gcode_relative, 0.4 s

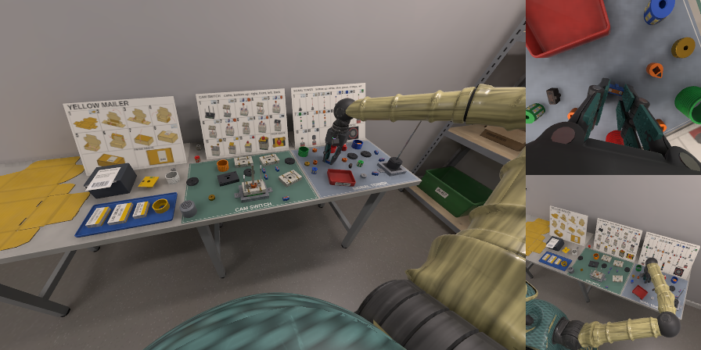R 648 -575 22, 0 1 -100, 88 47 0, 23. Base. Camera 129 -31 518, 70 -27 -66, -36 -93 0

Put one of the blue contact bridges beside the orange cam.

G91 G1 X0.5 Y1.4 Z62.6 A-0.3 B0.1 C-0.5 S13.7
